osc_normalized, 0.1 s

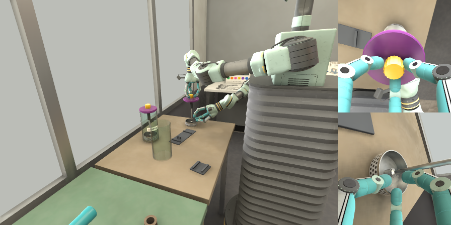R 513 -115 45, 82 30 -49, 53 -73 44, 19, tips 0 -14 143, 18 10 146, -14 11 145. L 541 -104 209, 0 1 -100, 57 -82 -1, 28, tips 0 22 147, 23 -13 146, -16 -8 146. Base. Camera 164 1010 520, 42 -84 -34, -90 -43 -5

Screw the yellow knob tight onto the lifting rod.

[0.000, 0.000, 0.000, 0.000, 0.000, 0.000, 0.64, 0.000, 0.000, 0.000, 0.000, 0.000, 0.000, 0.000, 0.000, 0.000, -0.002, -0.006, 0.002, -0.005, 0.005, 0.345, 0.56, 0.000, 0.000, 0.000, 0.000, 0.000, 0.000, 0.000, 0.000, 0.000, 0.000, 0.000, 0.000]
